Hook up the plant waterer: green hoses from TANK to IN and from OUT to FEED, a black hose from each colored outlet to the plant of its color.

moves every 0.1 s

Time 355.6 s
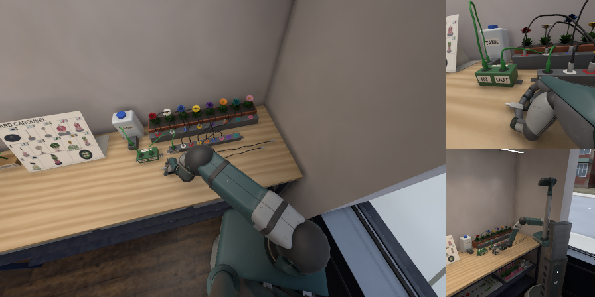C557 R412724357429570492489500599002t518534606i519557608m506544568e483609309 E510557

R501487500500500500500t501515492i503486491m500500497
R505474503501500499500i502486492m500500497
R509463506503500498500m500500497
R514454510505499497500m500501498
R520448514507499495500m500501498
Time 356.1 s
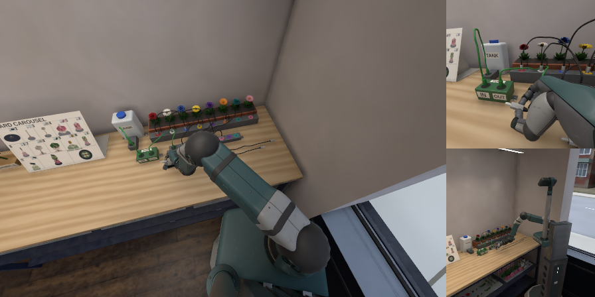C557 R418705361432573496488494599001t517534606i519557608m506545564e486594310 E510557

R523445516508498494500
R525446517508498494500
R531452520510498492500
R538462525512498489500
R544474529513498487500
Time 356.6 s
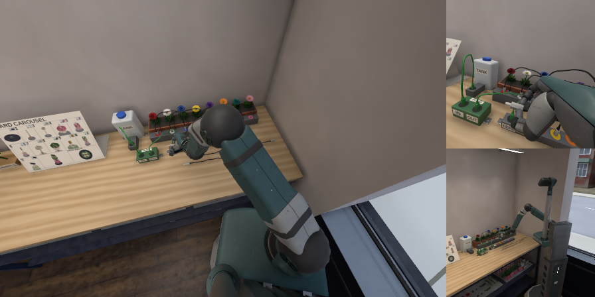C557 R436680373444582509482477596001t517534606i519557608m506545563e499569309 E510557

R548484532514498486500
R550491533515498485500
R552495533515498483500
R553497534514498482500
R553497534513498482500
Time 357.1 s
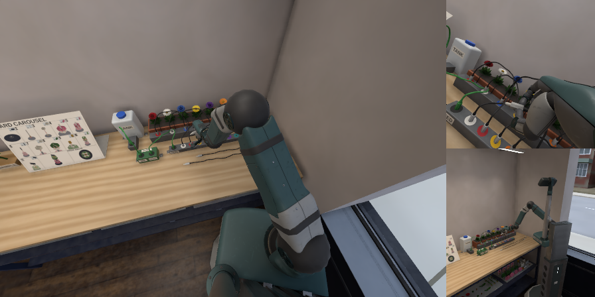C557 R464677392470590531468460586001t517534606i519557608m506545563e512564314 E510557

R553496534512498482500
R553496533512498481500
R553497533511498480500
R553497534510499480500
R553496534510499480500
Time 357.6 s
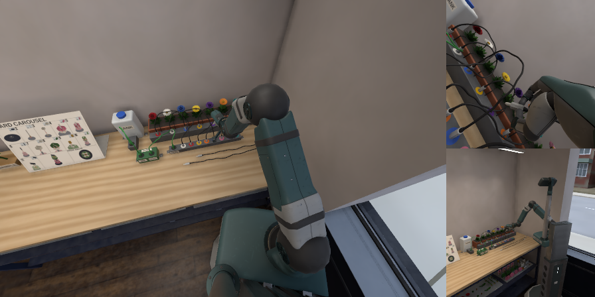C557 R494675411502587549450458576001t517534606i519557608m506545563e524565320 E510557

R553496533510498479500
R554497533509498478500
R554497533508498478500
R553497534507498478500
R552500533506498478500
